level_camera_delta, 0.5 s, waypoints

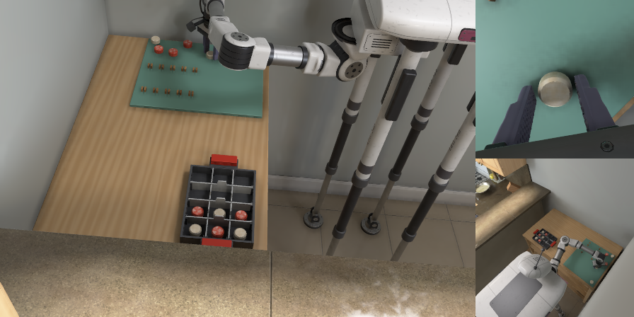R -12 1108 1536, 0 100 0, -67 0 74, 42. Base. Camera 1140, 6 74 68, 100 -8 0

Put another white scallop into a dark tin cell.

R500501500500500500496
